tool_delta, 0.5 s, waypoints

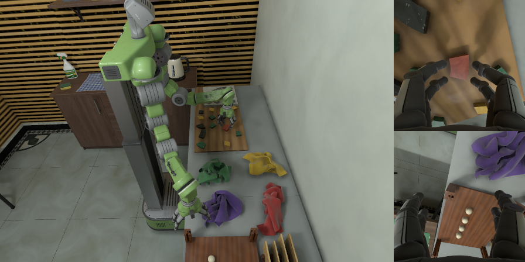R -81 950 478, 0 100 0, 96 0 28, 126, tips 18 -74 147, 18 74 147, -18 74 147, -18 -74 147. L 141 1077 1229, 0 100 0, 86 0 -51, 46, tips 18 31 147, 18 -31 147, -18 -31 146, -18 31 147. Base. Camera 1129, -4 68 74, 100 6 0

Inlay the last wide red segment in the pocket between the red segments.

R500500500i500500500m500500500r500500500 L500500520499499500501t500500500i500500500m500500500r500499500 B500500500
